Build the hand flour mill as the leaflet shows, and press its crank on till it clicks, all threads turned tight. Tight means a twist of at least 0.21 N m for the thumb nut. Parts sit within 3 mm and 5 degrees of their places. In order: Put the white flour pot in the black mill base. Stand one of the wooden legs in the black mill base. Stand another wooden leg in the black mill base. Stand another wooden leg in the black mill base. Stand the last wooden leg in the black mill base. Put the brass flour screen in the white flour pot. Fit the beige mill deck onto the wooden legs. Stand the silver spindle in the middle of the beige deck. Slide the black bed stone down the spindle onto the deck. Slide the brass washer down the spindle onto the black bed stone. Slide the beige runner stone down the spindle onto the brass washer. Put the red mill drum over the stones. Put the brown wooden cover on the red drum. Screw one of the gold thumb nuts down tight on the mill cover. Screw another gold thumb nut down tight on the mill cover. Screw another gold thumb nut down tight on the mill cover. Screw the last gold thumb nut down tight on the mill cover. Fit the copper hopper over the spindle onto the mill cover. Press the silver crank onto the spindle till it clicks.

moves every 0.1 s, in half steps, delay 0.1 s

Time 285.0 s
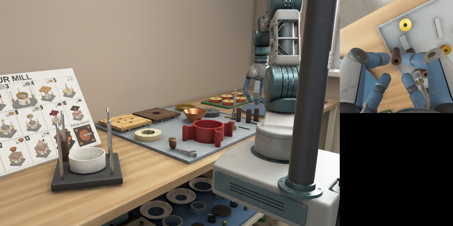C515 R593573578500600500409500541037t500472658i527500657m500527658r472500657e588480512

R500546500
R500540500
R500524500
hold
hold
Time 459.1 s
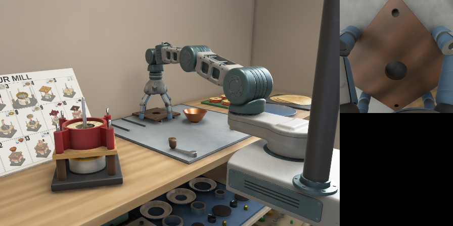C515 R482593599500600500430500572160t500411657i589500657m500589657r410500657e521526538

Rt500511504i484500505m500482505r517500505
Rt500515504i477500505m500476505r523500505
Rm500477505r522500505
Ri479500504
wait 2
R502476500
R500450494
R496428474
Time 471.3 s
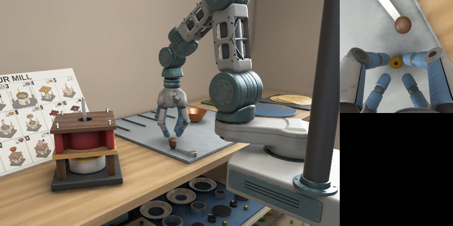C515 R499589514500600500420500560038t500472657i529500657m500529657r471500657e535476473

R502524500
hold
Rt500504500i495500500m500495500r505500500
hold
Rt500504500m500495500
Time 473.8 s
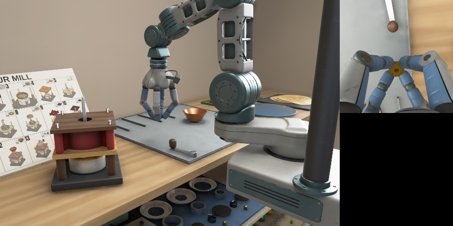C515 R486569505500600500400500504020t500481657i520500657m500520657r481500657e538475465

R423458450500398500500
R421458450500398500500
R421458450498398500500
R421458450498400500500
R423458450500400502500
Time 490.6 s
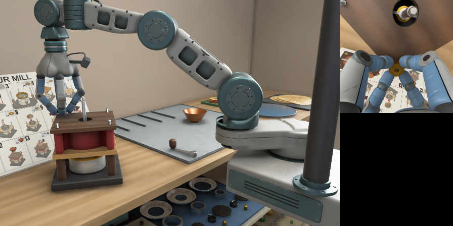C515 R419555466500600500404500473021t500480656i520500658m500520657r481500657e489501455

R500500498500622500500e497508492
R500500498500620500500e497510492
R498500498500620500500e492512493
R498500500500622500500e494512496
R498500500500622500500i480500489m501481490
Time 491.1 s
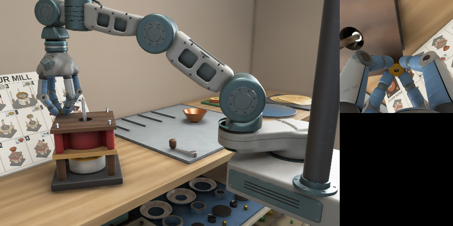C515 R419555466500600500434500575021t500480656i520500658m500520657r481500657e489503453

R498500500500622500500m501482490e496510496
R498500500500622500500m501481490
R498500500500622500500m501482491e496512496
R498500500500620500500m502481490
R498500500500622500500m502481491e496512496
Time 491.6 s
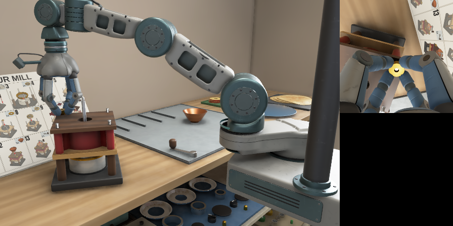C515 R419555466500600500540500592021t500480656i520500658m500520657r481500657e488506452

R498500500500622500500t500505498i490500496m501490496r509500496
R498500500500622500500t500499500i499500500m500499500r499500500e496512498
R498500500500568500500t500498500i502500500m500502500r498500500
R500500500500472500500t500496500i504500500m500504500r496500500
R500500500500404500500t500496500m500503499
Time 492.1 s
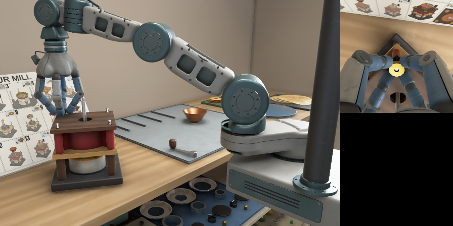C515 R419555466500600500598500518024t500479657i522500658m500522658r479500658e487508451

R500500500500380502500t500498500r497500500
R500500502500378502500i503500500m500503500r497500500e504492498
R500498502500378500500m500502500
R500500500500378500500t500499501r498500500
R500500502500380500500
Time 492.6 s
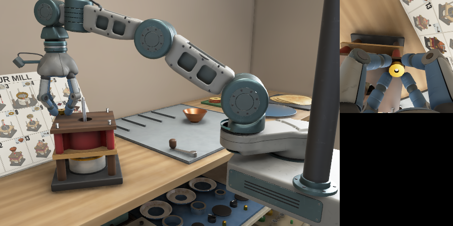C515 R419555466500600500536500593031t500476656i526500658m500526658r475500658e488506452

R502498500500380500500t500498501e502492504
R500498500500378500500
R500500500500378500500e502492506
R500500502500380500500
R502500500500380500500e504492506
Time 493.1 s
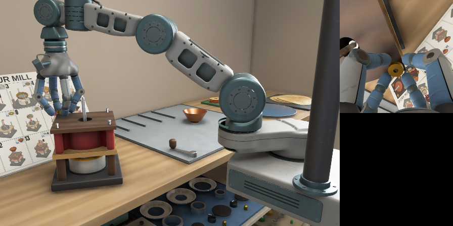C515 R419555466500600500431500573034t500474658i527500658m500526658r474500658e489503453

R502500500500378500500
R500500498500378500500e502492506
R500500502500380500500
R500500500500380498500e503494510
R502500502500380498500
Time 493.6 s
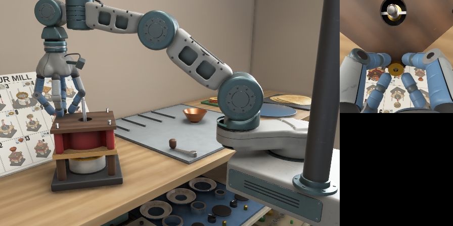C515 R419555466500600500405500470034t500474658i527500658m500526658r474500658e490501456

R502500500500378500500e505494514
R500500500498378500500
R502500500500380500500e505494516
R500500502500380500500
R500500500500378500500e504496506
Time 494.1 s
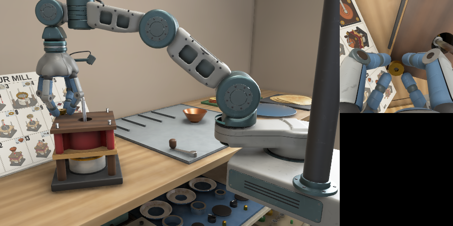C515 R419555466500600500486500401034t500474658i527500658m500526658r474500658e490500460

R500500500500380500500
R502500498500380500500t500505500i494500499m500495500r505500500e502498502
R500498502500380500500e502498498
R500500498500406500500t500505500i494500500m500495500r505500500
R500498500500452500500t500505500i495500500m500495500r505500500
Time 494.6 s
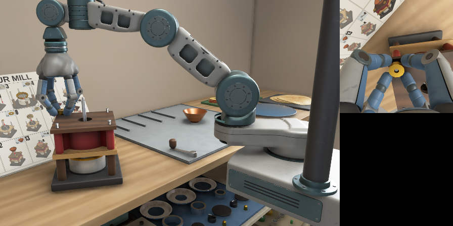C515 R419555466500600500583500444028t500477658i523500657m500523658r477500658e490499462

Rt500501500i500500499m500495500r505500500
Rt500502499i497500498m500496498r504500498
Rt500507497i489500495m500490495r510500495
R500500500500528500500t500512494i482500492m500484491r516500491
R500500500500574500500t500512494i481500491m500481490r518500490
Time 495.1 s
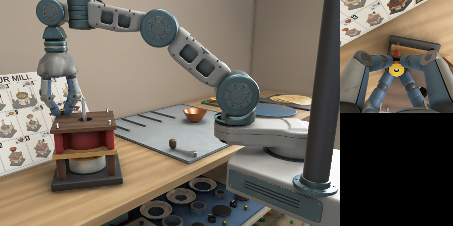C515 R419555466500600500593500463023t500479658i521500657m500521658r480500658e490500463

R500500500500608500500
R500498500500620500500
R500498500500622500500
R500498500500622500500
R500500500500620500500
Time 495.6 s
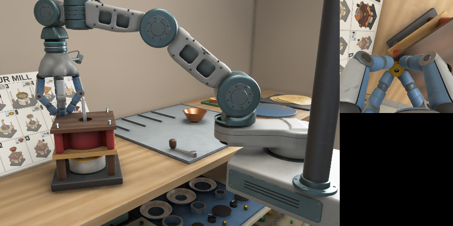C515 R419555466500600500527500404021t500481657i520500657m500520657r481500657e490500458

R500500500502620500500
R500498500502620500500
R500498500502620500500
R500498500500620500500e499504492
R498498500500622498500
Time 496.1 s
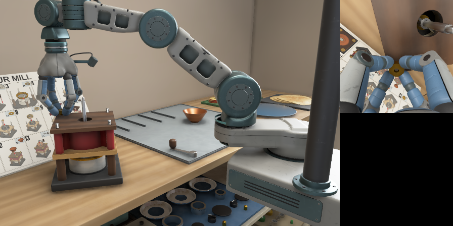C515 R419555466500600500425500434021t500480657i520500657m500520657r481500657e490500457

R498498500500622498500e499510492
R500498500500620500500e497508482
R500498498502622500500e497514486
R500498500500622500500
R500498500500622500500e497510492
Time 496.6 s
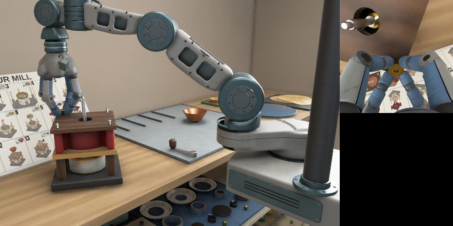C515 R419555466500600500408500539021t500480657i520500657m500520657r480500657e489502454

R500498500500622500500e496510496
R500498500500620500500e496510496
R500498500500620500500e496510494
R500498500502622500500e496510498
R500498500502622500500
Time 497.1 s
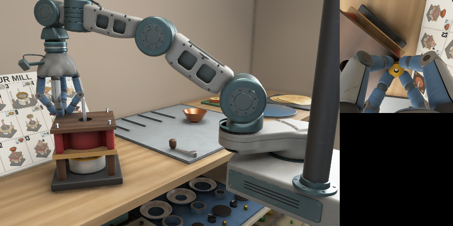C515 R419555466500600500496500600021t500480657i520500657m500520657r480500657e488505452

R500498500500622500500
R500498500500622500500
R500498500500622500500t500506498i491500497m500491496r509500496
R500498500500622502500t500499500i499500500m500499500r499500500e494512494
R500498500500568500500t500498500i502500500m500502500r498500500
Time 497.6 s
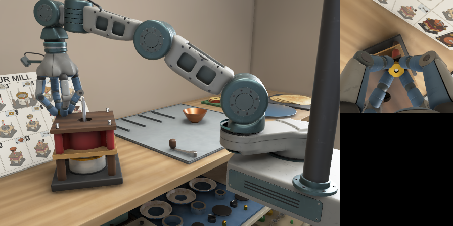C515 R419555466500600500588500547021t500480657i520500657m500520657r480500657e488507452

R500500500500472500500t500496500i504500500m500504500r496500500
R500500500500402500500t500496500i504500499m500504499r496500500
R500500500500380500500
R500500500500378500500
R500500502500378500500t500499500m500501500
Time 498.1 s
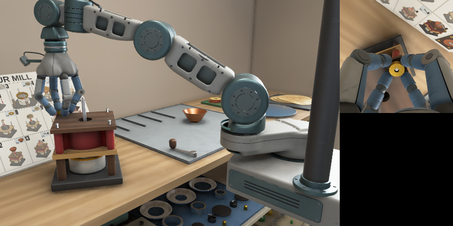C515 R419555466500600500573500568031t500475657i524500657m500525657r475500657e488507452

R502500500500378500500t500499500i501500500r499500500e504494502
R502500500500380500500t500499500
R500500498500380500500m500501500e502492502
R500500502500378500500
R500500502500378500500e502492506
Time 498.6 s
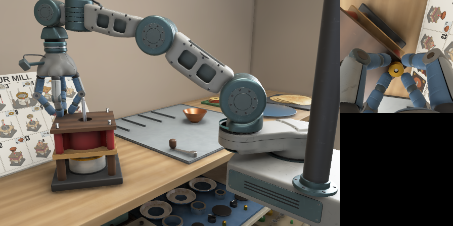C515 R419555466500600500470500595033t500474657i526500657m500526657r474500657e489504453

R500500502500380500500
R500500498500380500500e502492504
R502500500500378498500e504494504
R502500498500378498500i501500500e503494508
R500498500500380500500e503492512
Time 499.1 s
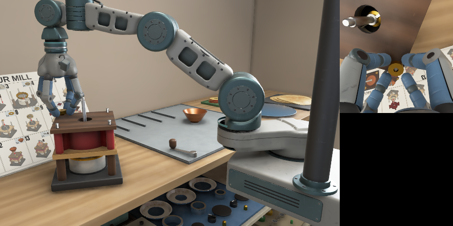C515 R419555466500600500401500514034t500474657i526500657m500526657r474500657e489502455

R500500502500380500500
R500500500500380500500e505490520
R502500500500380500500
R502500502500378500500
R502500502500378500500e503498514
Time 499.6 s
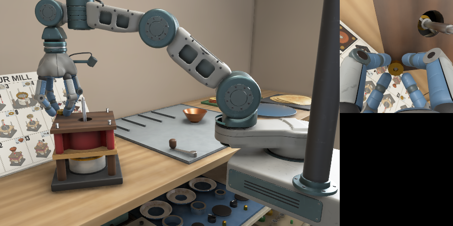C515 R419555466500600500444500417034t500474657i527500657m500526657r474500657e490500460

R502502500500380498500e504494502
R502500498500380498500e502498500
R498498500500378500500e500500502
R498500502500378500500t500505500i496500500m500496500r505500500e502500504
R500498500500378500500e500500502
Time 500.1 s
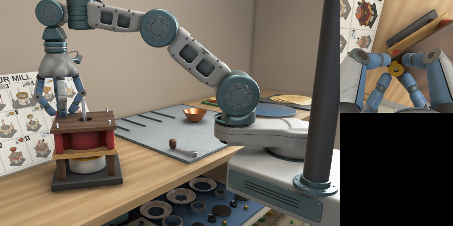C515 R419555466500600500551500414034t500474657i527500657m500526657r474500657e490500462

Rt500505500i496500500m500496500r505500500
R500500500500524500500t500505500i496500500m500496500r500500499
R500500500500590500500t500500499i496500500m500496500r498500500
R500500498500612500500t500499500i496500500m500501500r498500500
R500500500500614500500t500502499i499500500m500499500r501500500
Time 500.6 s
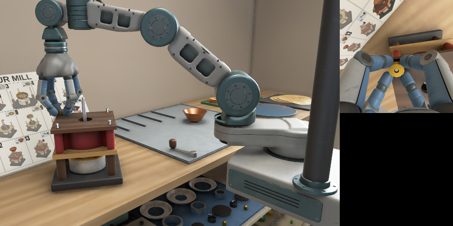C515 R419555466500600500569500427024t500479658i521500657m500522657r477500657e490499460

R498500500500614500500t500508498i493500497m500493497r508500497
R500500498500614500500t500512495i486500492m500484492r515500493
R500502498502614500500t500513494i481500490m500480490r517500492
R500502498502612500500e503500490
R500500498500612500500m500482491
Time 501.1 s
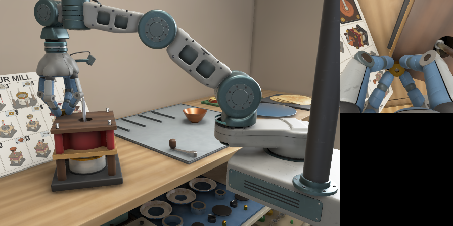C515 R419555466500600500471500404021t500481657i521500657m500521657r480500656e489500457

R498500498500614500500r514500493
R498500498500614500500i483500491e497508492
R498500498500612500500
R498500498500612500500e496512494
R498500500500612500500e494514494
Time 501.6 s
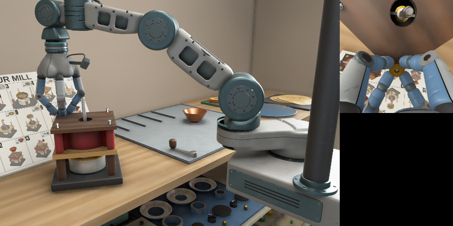C515 R419555466500600500403500477021t500481657i520500657m500521657r480500656e489501454

R498500500500614500500
R496500500500614500500e494512496
R496500500500612500500e494516494
R498500500500612500500
R498500500500614500500e496510496
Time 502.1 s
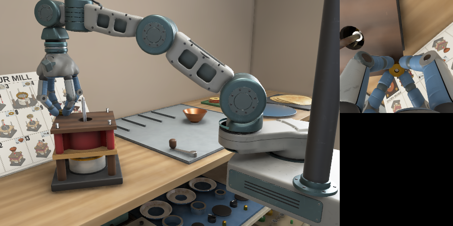C515 R419555466500600500431500573021t500481657i520500657m500521657r480500656e489504452

R498500500500614500500
R498500500500614500500e496512496
R498500502500588500500
R498500502502544500500
hold
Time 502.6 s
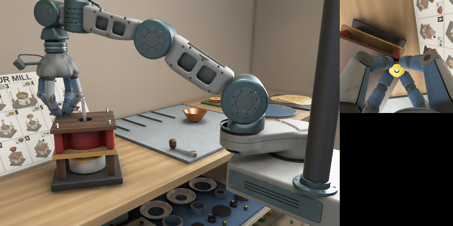C515 R419555466500600500522500597021t500481657i520500657m500521657r480500656e488506452

Rm501482491
Ri484501492m501482491
R500500502500516502500t500517491i476501486m501474485r523501487
R500500502500544502500t500521488i471501482m501469481r528501483
R500500502500564500500m501469481r528501483
